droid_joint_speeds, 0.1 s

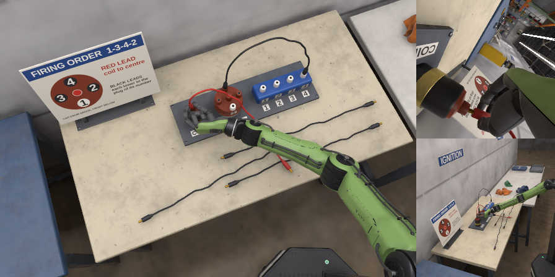R joints 11 51 58 10 -38, 579 -667 140, 59 -81 -5, 81 59 -1, 10, tips 13 34 124, 24 58 125, 6 61 124, -10 43 56. Torso joints 790. Base. Camera 509 -193 1242, 1 -32 -95, -100 -2 0

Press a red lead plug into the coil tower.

[-0.03, -0.01, -0.01, 0.03, 0.00, 1.00, 0.000, 0.000, 0.000, 0.000, 0.000, 0.000, 0.000, 0.000, 0.000, 0.000, 0.000, 0.000, 0.000, 0.000, 0.000, 0.00]
